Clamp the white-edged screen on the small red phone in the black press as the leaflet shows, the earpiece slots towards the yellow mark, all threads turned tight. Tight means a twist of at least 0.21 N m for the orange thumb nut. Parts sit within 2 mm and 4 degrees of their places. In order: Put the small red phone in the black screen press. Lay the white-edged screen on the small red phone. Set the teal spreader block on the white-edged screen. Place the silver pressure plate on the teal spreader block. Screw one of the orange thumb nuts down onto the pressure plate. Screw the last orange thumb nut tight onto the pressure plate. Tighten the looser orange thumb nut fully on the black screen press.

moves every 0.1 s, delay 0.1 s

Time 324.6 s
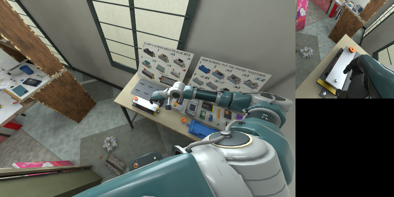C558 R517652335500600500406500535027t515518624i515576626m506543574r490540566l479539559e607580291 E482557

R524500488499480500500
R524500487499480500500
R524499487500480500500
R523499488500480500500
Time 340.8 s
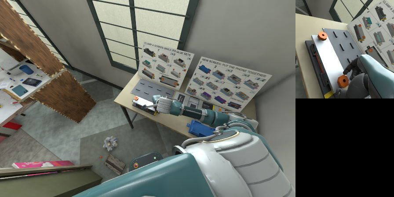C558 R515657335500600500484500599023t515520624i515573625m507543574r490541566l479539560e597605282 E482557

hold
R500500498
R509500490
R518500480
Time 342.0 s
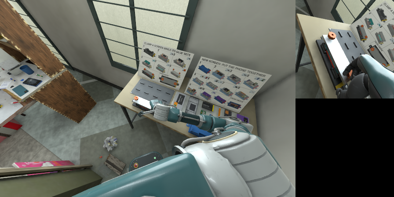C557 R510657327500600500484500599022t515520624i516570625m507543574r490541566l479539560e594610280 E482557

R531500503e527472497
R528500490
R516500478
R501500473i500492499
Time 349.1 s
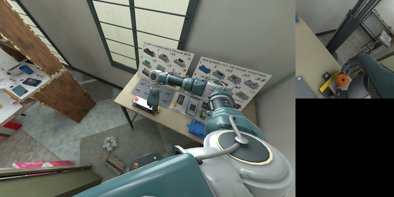C558 R514657334499600500488500401042t515518624i524575625m506575625r490540566l479539560e577589314 E482557

hold
hold
R497500499t500502500i500499500m500499500
R497500499t500508500i500493500m500493500
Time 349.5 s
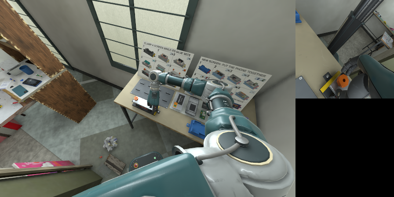C558 R514657334499600500489500401042t515518624i524575625m506575625r490540566l479539560e576590314 E482557

R498500499t500512500i500489500m500489500
Rt500512500i500488500m500489500
Rt500511500i500488500m500489500
Rt501509497i499496498m500498498r500500499l500500499
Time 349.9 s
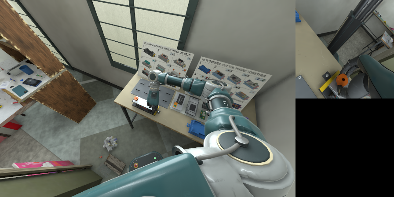C558 R513658334500600500489500401025t515526625i524567626m506566625r490540566l479539560e576590315 E482557

Rt503525490i498489495m500493495r500500497l500500497
Rt505539481i497483492m499487492l501500497
Rt504531487i498485495m499489495r500500497
Rr500500497l501501497
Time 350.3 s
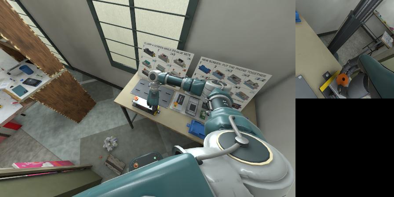C558 R513658334500600500488500401021t515529624i524567625m506564624r490540564l479539557e576590314 E482557

Rt504532486i497482494m500488495r500500497
R499499498500502500500t505536483i497480493m500486494r500500497
R499499498500511500500r500500497l500500498
R500499498500521500500l500500498
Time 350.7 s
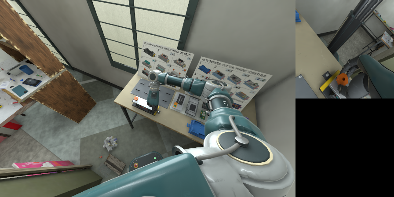C558 R513658334500600500488500401021t515530624i524567625m506564624r490540560l479540554e576590314 E482557

R499499498500526500500r500501498l500500498
R499499498500528500500
R499499498501528500500e520495489
R499499498501529500500t509536483r499501499l500501499
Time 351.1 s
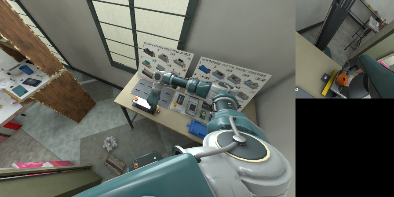C558 R514658335500600500456500410020t512530624i525566625m506564624r491540558l479540552e582590310 E482557

R499499498500529500500
R499499498500528500500
R499499499500528500500t510536483r500501499l500501499
R498499498501528501500
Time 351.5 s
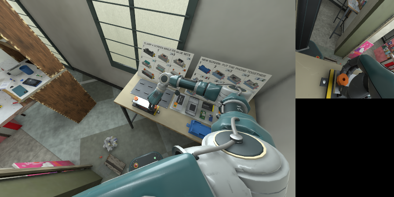C558 R514658335501600500425500434020t512530624i525566625m506564624r490541557l478541552e590588305 E482557

R498499498501529501500
R498499499500529500500
R499499499500528500500t513536482r500501499
R499499499501528500500
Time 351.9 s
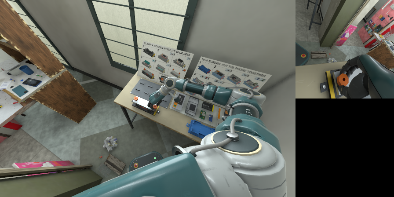C558 R514658335500600500405500468020t510530623i525565625m506564624r490542556l478542551e597586300 E482557

R499499499501529500500
R499499498500529500500e512489491
R499499498500529500500
R499499498501528500500t514536482i496481492
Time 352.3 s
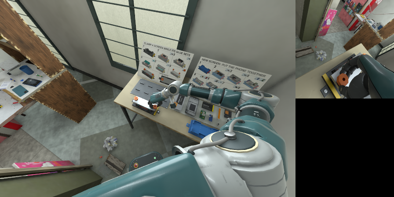C558 R514658335501600500400501507020t511530623i525565625m506564624r490543556l478542551e602582295 E482557

R499499498501528500500
R499499499500528500500t517536482i496482493m499484493
R499499499500522500500
R499498499501515500500t520537482
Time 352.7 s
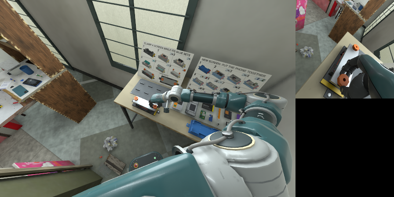C558 R514658335500600499410500544019t508530623i525564624m506565624r490543556l478542551e605582292 E482557

R499500499500496500500
hold
hold
hold
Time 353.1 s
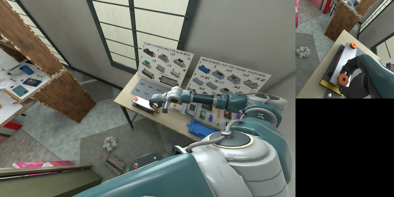C558 R514658335500600499411500546020t512529623i525565624m505564624r490543556l478542551e605582292 E482557

Rt517537481i496480492m500486494
hold
R498500497500502500500
R498500497500508500500
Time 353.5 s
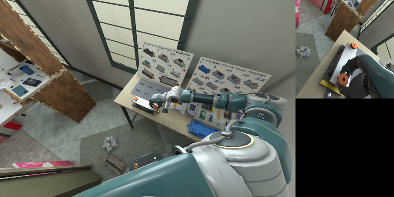C558 R514658335500600499411500546020t512529623i525565625m505564624r490543556l478542551e605582292 E482557

R498500497500516499500
R498499497500515499500
R498499498500509500500t518538481
hold
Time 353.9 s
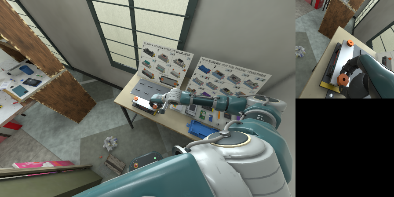C558 R514658335500600500419500559020t511530623i525565624m505565624r490543556l478542551e605584290 E482557

hold
hold
hold
R499500499t513524491i497487496m500491496
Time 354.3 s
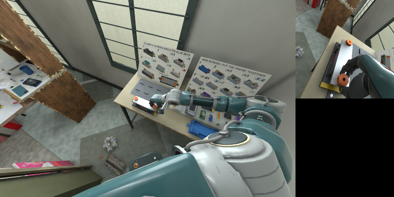C558 R514658335500600499420500560020t511530623i525565624m505564624r490543556l478542551e605584290 E482557

Rt502504499i499498499m500498499
Rt500499500i500501500m500501500
R500498499500500499500t500499500i500502500m500501500
R498488499500494499500t501499500i500502500m500502500
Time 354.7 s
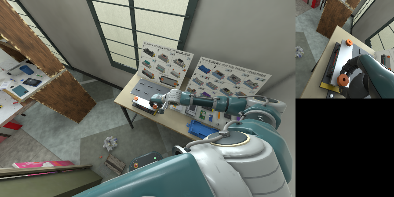C558 R514658335499600499420500561023t509528623i525566624m506565624r490543556l478542551e606584290 E482557

R494479501501487499500t502499500i500503500m500503500
R485481506501482500500t503492500i500508500m500508500r500498502l500499502
R476491510500481500500t504491501i500508501m500508501r500499503l500499503
R470497513500481500500t503493501i499505501r500498507l501498506
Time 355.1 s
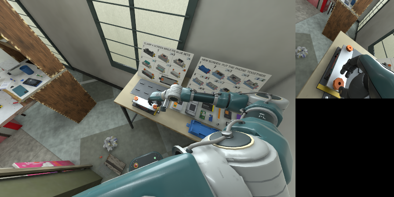C557 R512652336500600500412500548030t511525623i525570625m506569624r490542556l478542551e605582293 E482557

R468499514500482500500t502497501m501502501l500499504
R468499514500482500500
R468500513500482500500t501500500r500500502l500500502
R469499514501481500500r500500502
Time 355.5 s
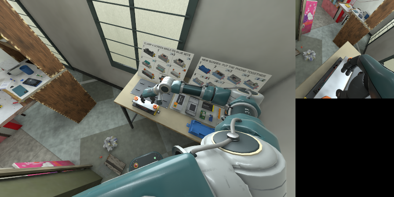C558 R499652342500600500403500523042t514518625i524575626m506575625r490540563l478540556e594587302 E482557

R469499514501481500500r500500502
R468499514500481500500r500500502l500500502
R469501513500482500500r500500502
R474504511501482500500l501500501
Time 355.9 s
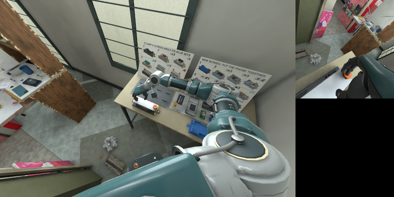C558 R487652348500600500400500496042t514518624i524575626m507575625r490540565l478540558e580591311 E482557

R481509508501482500500l501499501
R490513504500484500500
R496515501500484500500
R500510499501475500500
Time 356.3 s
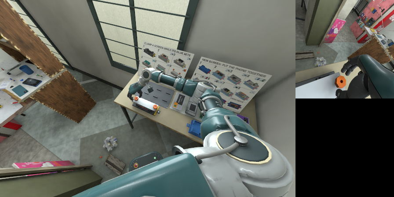C558 R479655352500600500404500472042t514518624i524575626m507575625r490540566l479539560e567594316 E482557

R500503498501463500500
R498499499500457499500
R498499499500455499500e453489515
R499499499500455499500
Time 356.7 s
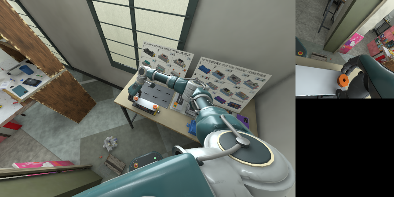C558 R478658352500600500427500432042t514518624i524575626m507575625r490540566l479539560e554594320 E482557

R500499498500458499500
R500499498500473499500
R500499498500489499500
hold
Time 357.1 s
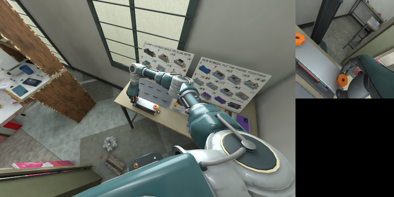C558 R478658351500600500473500404042t514518624i524575626m507575625r490540566l479539560e539591323 E482557

hold
R499499499500500500500
R499499499
hold
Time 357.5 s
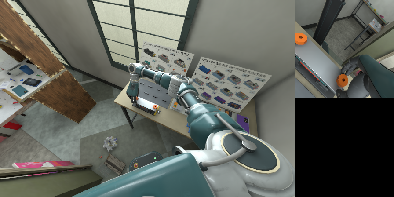C558 R478658351500600500475500403042t514518624i524575626m507575625r490540566l479539560e538590323 E482557

hold
Rt501504500i500496500m500496500
Rt501510500i500490500m500490500
Rt500512500i500487500m500488500
Rt500512500i500487500m500488500
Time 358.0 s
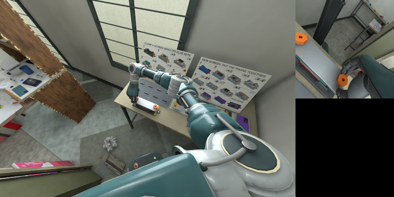C558 R478658351500600500475500403035t515521624i524571626m507571625r490540566l479539560e538590323 E482557

Rt500505500i500499500m500494500
Rt501511497i499493498m499496498r500500499l500500499
Rt503527490i497486495m499489494r500500497l500500498
Rt505540481i496478491m499482490l501500497
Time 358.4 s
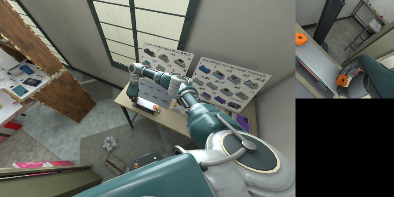C558 R478658351500600500474500403024t515526625i524566626m507564626r490540566l479539560e538590323 E482557

Rt505540480i496476490m499482490r500500497
Rt505541480i497474490m499480490r500500497l501501497
Rt505540481m499481491r500500497
Rr500500497l500500498
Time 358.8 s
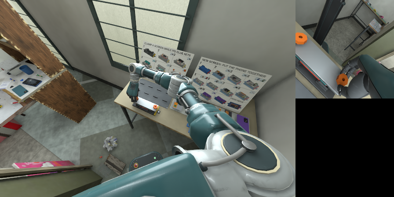C558 R478658351500600500474500403021t515528624i524566626m506562625r490540562l479539556e538590323 E482557

Rr500500497l500500498
hold
Rt507541480i493477491r500501497l500501498
hold
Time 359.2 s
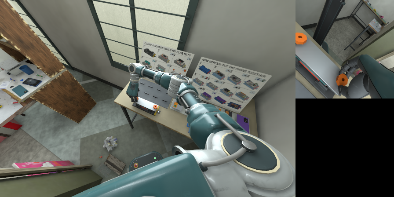C558 R478658351500600500474500403020t513528624i527564626m506562625r491540559l479540554e538590323 E482557

R500500499501507500500
R499500499501528500500t509541480i497476490r499501499l500501499
R499500499501548500500e547510492
R500500499500557501500
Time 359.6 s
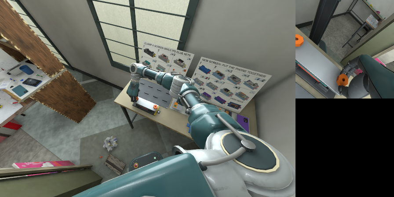C558 R479658351500600501460501408020t513528624i523565626m506562625r490541557l479540552e543592322 E482557

R500500499500556501500r500501499l500501499
R499500498500546501500
R499500498501536500500e530501489
R499500498501530500500
